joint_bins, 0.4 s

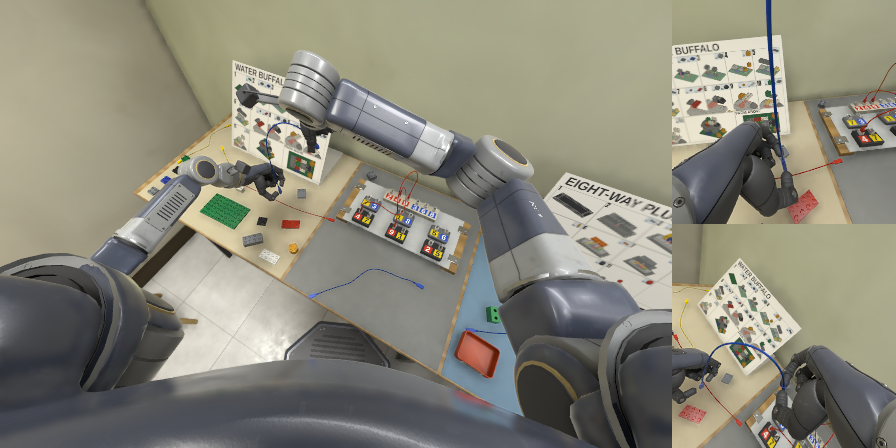R joints -4 79 -68 82 37 -97 73, 526 98 347, 5 5 -100, 100 0 5, 1, tips 19 34 107, 21 54 108, 6 45 63, -10 43 56, -22 42 51. L joints 69 53 -88 81 85 -49 0, 529 220 148, -10 -51 -86, -98 19 0, 12, tips 17 -27 106, 18 -66 108, 6 -43 74, -10 -40 66, -22 -39 59. Torso joints 649. Base. Camera 100 8 730, 49 5 -87, 9 -100 0

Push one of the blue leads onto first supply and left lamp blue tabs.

128 128 128 128 128 128 128 1 128 128 128 128 128 128 128 128 128 128 128 128 128 128 128 127 127 130 126 131 128 123 34 128 128 128 128 128 128 128 128 128 128 128 128 128 128 128 128 128 128 128
